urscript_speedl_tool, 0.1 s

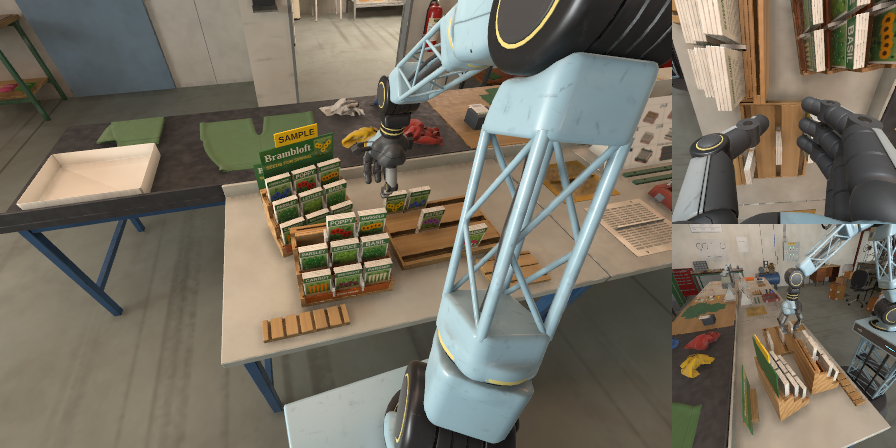R 135 578 705, -2 100 7, -21 -8 97, 40, tips 0 -33 176, 30 31 178, 0 31 178, -30 31 178. Base. Camera 859, 0 73 68, 100 0 0

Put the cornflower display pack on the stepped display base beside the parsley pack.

speedl(in_tool([-0.187, 0.102, 0.068, 0.00, 0.00, 0.00]), a=5)
rq_move(188)
set_thumb([0.000, 0.000, 0.000])
set_index([0.000, 0.000, 0.000])
set_middle([0.000, 0.000, 0.000])
set_ring([0.000, 0.000, 0.000])
set_base([0.000, 0.000, 0.00])
